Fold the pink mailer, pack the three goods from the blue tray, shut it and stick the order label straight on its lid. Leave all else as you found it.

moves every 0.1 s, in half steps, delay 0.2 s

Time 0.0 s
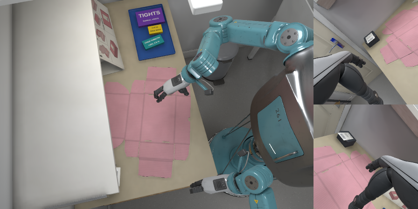C569 R512727345500600500402500481096t515488623i521606624m504606625e563709410 L543734262500600500598500519096t515512623i521394624m504394625e589705199

hold
Le507518509
Le517546522
Le525564535
Le528568542
L500500500e530566550
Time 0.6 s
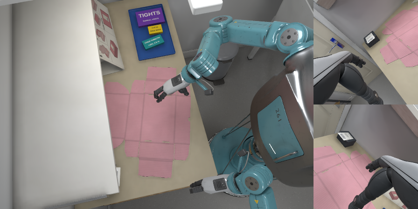C569 R512727345500600500402500481096t515488623i521606624m504606625e563709410 L543734262500600500598500519096t515512623i521394624m504394625e592712203

Le531564556
Le531560560
Le529554562
Le521536545
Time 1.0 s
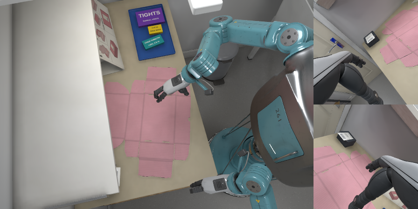C569 R512727345500600500402500481096t515488623i521606624m504606625e563709410 L543734262500600500598500519096t515512623i521394624m504394625e597723211

hold
hold
hold
B499496499
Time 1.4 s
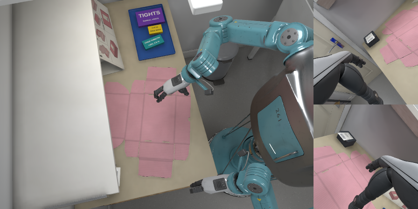C569 R512727345500600500402500481096t515488623i521606624m504606625e563709410 L543734262500600500598500519096t515512623i521394624m504394625e601730220

L500500500 B497487496
B495474492
B492461488
B490451485
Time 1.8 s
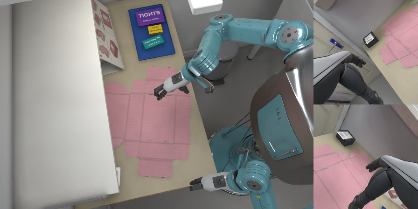C569 R512726349500600501402500482096t515488623i521606624m504606625e564709413 L542734266500600500598500518096t515512623i521394624m504394625e600730222

B489444483
B488440482
B487439482
B488442483
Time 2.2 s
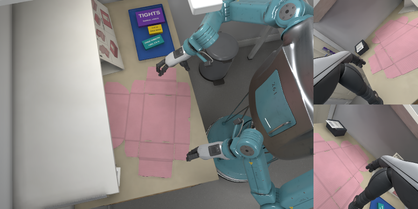C569 R515726378500600500401500486096t515488623i521606624m504606625e569709436 L541734293500600500599500513096t515512623i521394624m504394625e597730244

B489447484
B491455486
B493466489
B495478493
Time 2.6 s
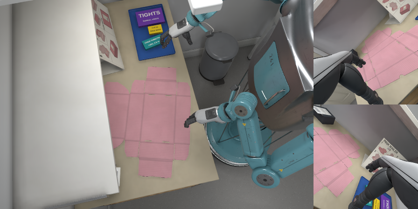C569 R519727409500600500400500492096t515488623i521606624m504606625e576709466 L541734324500600500600500508096t515512623i521394624m504394625e594730272

hold
hold
hold
hold
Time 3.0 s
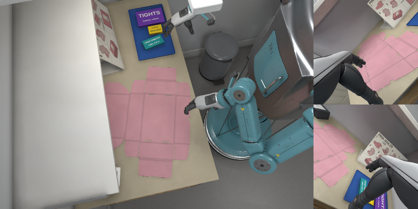C569 R521727420500600500400500493096t515488623i521606624m504606625e580709478 L541734334500600500600500507096t515512623i521394624m504394625e594730284

hold
hold
hold
E501500
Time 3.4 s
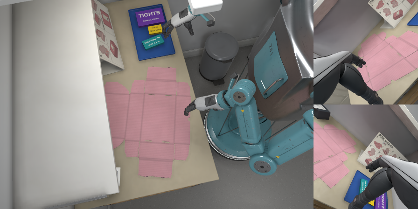C569 R521727419500600500400500493096t515488623i521606624m504606625e580709478 L541734333500600500600500507096t515512623i521394624m504394625e594730284

E517498
E544496
E572493
E586492
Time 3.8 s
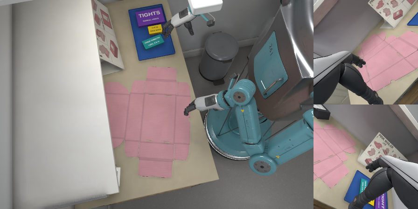C569 R521727419500600500400500493096t515488623i521606624m504606625e580709478 L541734333500600500600500507096t515512623i521394624m504394625e594730284

E577493
E550495
hold
hold
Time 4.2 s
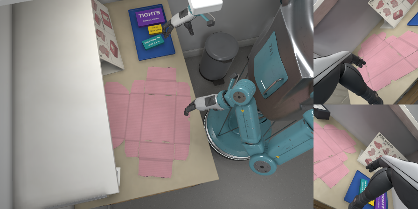C569 R521727419500600500400500493096t515488623i521606624m504606625e580709478 L541734333500600500600500507096t515512623i521394624m504394625e594730284

hold
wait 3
R500502500 L500502500
R500510500e502524490 L500510500e512526524
R500522500e503548480 L500522500e523552546
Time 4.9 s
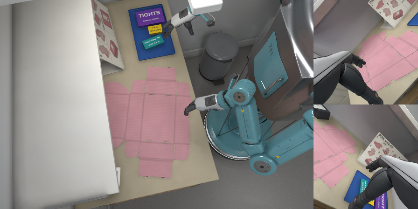C569 R521727419500600500400500493096t515488623i521606624m504606625e580709478 L541734333500600500600500507096t515512623i521394624m504394625e594730284

R500526500e501558478 L500526500e516550539
R500514500e501544478 L500514500e499522508
Re500522484 Le493502493
hold
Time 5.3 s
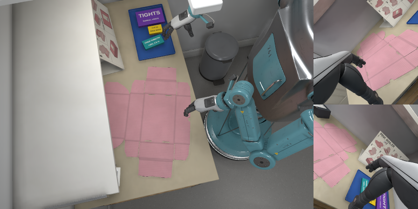C569 R521730419500600500400500493096t515488623i521606624m504606625e580717475 L541738333500600500600500507096t515512623i521394624m504394625e597738290

hold
R500502502
hold
R491510495 L491504493500502500500
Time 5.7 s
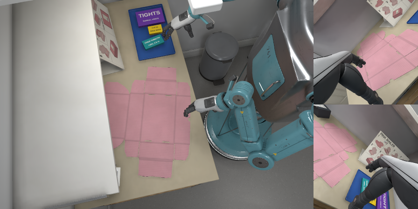C569 R521731419500600500400500493096t515488623i521606624m504606625e581720473 L541738333500600500600500507096t515512623i521394624m504394625e596738289

R467536475498504498500 L464516470502506502500
R444560457498506498500 L437528448506510503500
R433570447498508498500 L423534436506510503500
R431570447498508498500 L423532436506510503500
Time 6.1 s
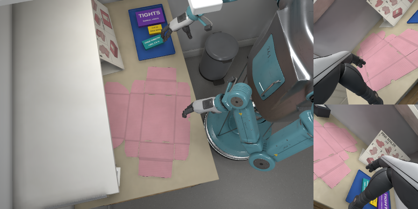C569 R518734417501600500400501494096t515488623i521606624m504606625e580721471 L538739331499600500600500505096t515512623i521394624m504394625e597738287

R431570447498508498500 L423532437506510503500
R433574449500508498500 L423530436504510503500
R439580452500508500500 L421530435502508502500
R450590460500508500500 L421528435502506502500
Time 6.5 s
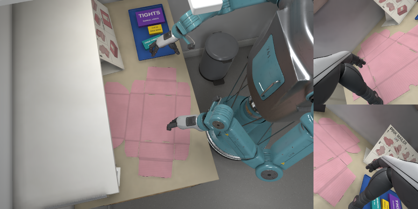C569 R504748406503600499400503500096t515488623i521606624m504606625e574725457 L522746318499600504600501497096t515512623i521394624m504394625e598735278

R464598472502508498500 L423528436500504500500
R478592483502506498500 L423526436498504498500
R489556492 L423526438
R496520497500502502500 L424530440496500497500
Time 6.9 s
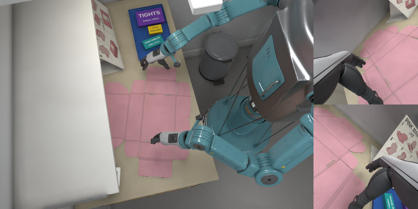C569 R494767398505600499400506506096t515488623i521606624m504606625e571728445 L506753304499600505600502492096t515512623i521394624m504394625e594730274

L430542443494500497500
L439560452495500495500
L457580465493498495500
L474582482493498495500
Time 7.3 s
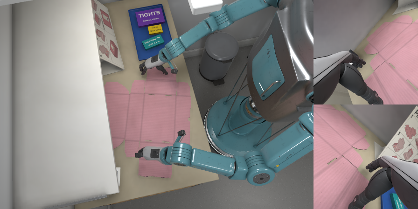C569 R492774397505600500400505507096t515488623i521606624m504606625e571729442 L490759291502600503600499491096t515512623i521394624m504394625e583724275

L489552492
hold
hold
hold
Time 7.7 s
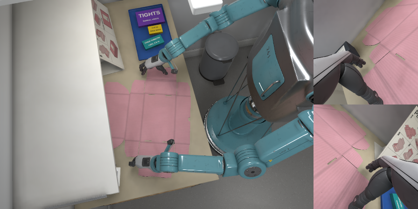C569 R492774397505600500400505507096t515488623i521606624m504606625e571729442 L484774286506600500600494492096t515512623i521394624m504394625e577721280

R500516502 L502516502
R500530502 L502530502
R502536498 L503536505
R505530497 L503530505
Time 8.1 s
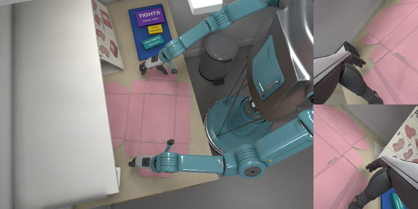C569 R492775397505600500400505507096t515488623i521606624m504606625e571729442 L484775286505600500600495492096t515512623i521394624m504394625e577721280

R505520497 L504518503
L504510501
hold
hold
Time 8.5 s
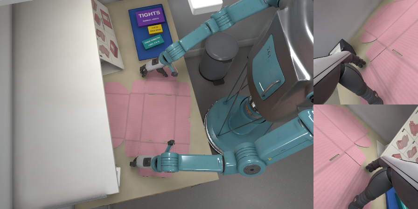C569 R493780397504600500400504508096t515488623i521606624m504607625e573730441 L485780286504600500600496492096t515512623i521394624m504393625e578722282

R512506486m501499501 L515504510
R524502475 L529500521
R529502480499496496500e505504505 L539500520501496496500
R527502496501494496500m501496501 L545500511500494498500m501502501
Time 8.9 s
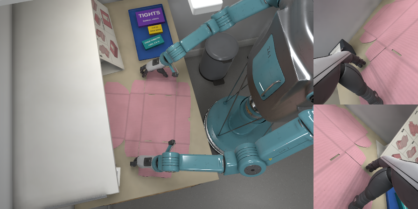C569 R494780395503600500400503508096t515488623i521606624m503609625e574731440 L486780288504600499600496492096t515512623i521394624m504392625e581725281

R525504506501492496500 L552502506500494498500
R529504507501492496500 L558502505500492498500m501502501
R535504507498490498500m500496501 L566502506500490498500
R537504510498490498500 L574502507500490498500
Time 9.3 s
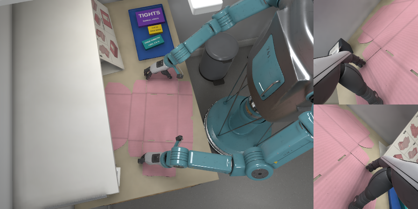C569 R499780394504600500400504503096t515488623i521606624m504608625e576732444 L496780290504600500600496496096t515512623i521394624m504393625e591730277

R537504510500488498500 L577502510500488498500m500503500
R539504510501488496500 L579502510500488498500
R541504510501488496500 L579502510500488498500
R541504508501488496500m500496501 L579502510500488498500m499501500
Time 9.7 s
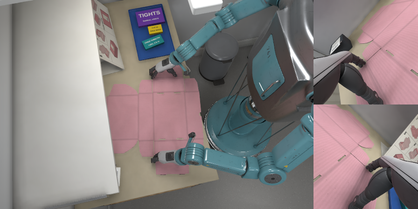C569 R505780396504600500400504497096t515488623i521606624m504607625e580733449 L509780292504600500600496503096t515512623i521394624m505393626e602734275

R539504508500488498500 L577502510500488498500
R537504508500490498500 L575502512500490498500
R536504505501490496500 L569502511500490498500
R534504505501490496500 L563502510500490498500e552500494
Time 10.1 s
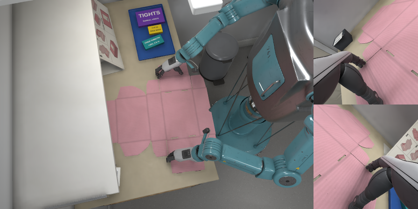C569 R513780397504600501401504488096t515488623i521606624m504606625e585734455 L525780294504600501599496512096t515512623i521394624m504394625e616738273

R530504505501492496500 L555502509500492498500
R523504506500494498500 L545502507500494498500
R516504502 L526502504
Lm500501501
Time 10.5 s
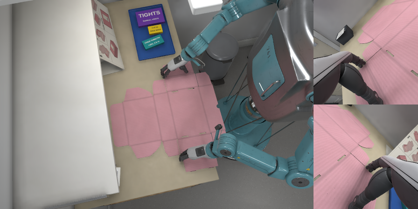C569 R519779398504600501402504482096t515488623i521606624m504606626e588734459 L539780296504600501598496518096t515512623i521394624m504394625e628738272

L500502500
hold
Rm500498500
R502490502 L500490500
R502468502 L500466500
